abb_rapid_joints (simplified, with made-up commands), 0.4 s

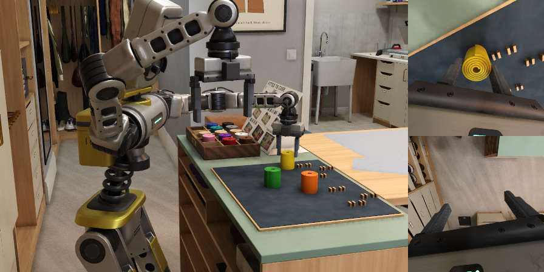R joints 163 50 -141 72 -55 115 -116, 378 -413 391, 0 0 -100, 81 59 0, 110. L joints 82 59 -77 72 -96 94 88, 504 426 69, 0 0 -100, 97 -24 0, 56. Torso joints 425. Base. Camera 532 -1431 602, -18 95 -24, 98 19 -1
T_ROB_R: MoveAbsJ [163.4,49.7,-140.8,72.1,-55.2,114.8,-116.2], v10, fine, tool0;
T_ROB_R: g_MoveTo 110.0;
T_ROB_L: MoveAbsJ [81.9,59.0,-77.2,71.8,-95.7,94.1,88.4], v10, fine, tool0;
T_ROB_L: g_MoveTo 55.9;
Set_torso [424.8];
Set_base [0.0,0.0,0.0];

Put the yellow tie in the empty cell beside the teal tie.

T_ROB_R: MoveAbsJ [163.5,49.7,-140.8,72.2,-55.2,114.8,-116.1], v10, fine, tool0;
T_ROB_L: MoveAbsJ [87.5,61.1,-75.0,73.0,-94.9,101.7,87.5], v150, fine, tool0;
T_ROB_L: g_MoveTo 53.1;
